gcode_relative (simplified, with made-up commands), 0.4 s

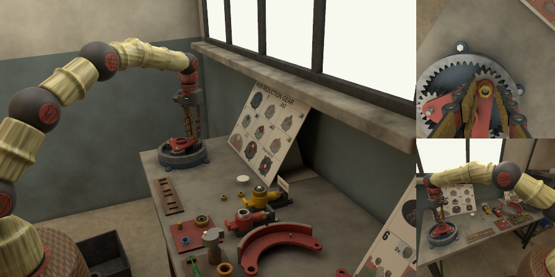R 788 240 908, 1 0 -100, 29 -96 0, 27. Camera 21 -829 1432, 57 73 -39, 76 -64 -8

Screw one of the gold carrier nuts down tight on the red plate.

G91 G1 X-0.7 Y0.2 Z-0.4 A0.2 B0.2 C49.5 S27.2
